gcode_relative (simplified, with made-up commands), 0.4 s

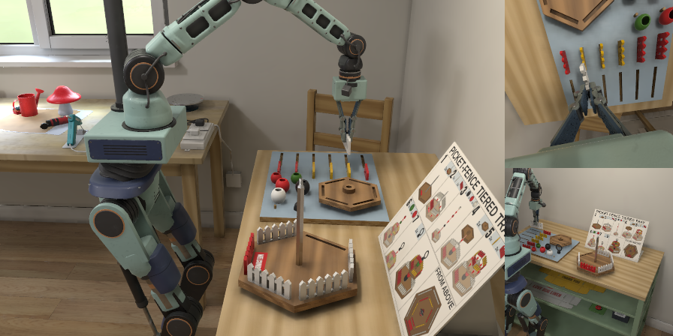R 596 195 127, 1 0 -100, -100 -8 -1, 6. Base. Camera 446 -1336 701, -9 91 -41, 100 9 -2

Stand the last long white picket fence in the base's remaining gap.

G91 G1 X-16.8 Y-91.9 Z1.9 A-0.2 B-0.2 C10.4 S0.3
